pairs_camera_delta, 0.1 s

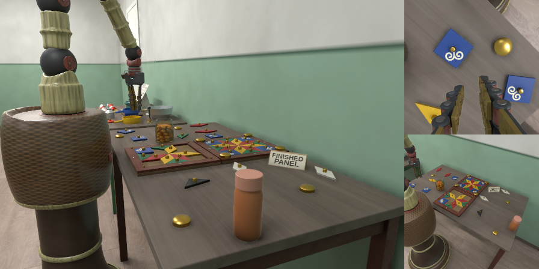R -350 -149 1535, 0 97 23, -92 -9 38, 22. Base. Camera 371, 0 -97 -23

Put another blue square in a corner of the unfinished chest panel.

position x=-1 y=+0 z=-1 | base forward=-6 left=+21 turn_left=+0.0
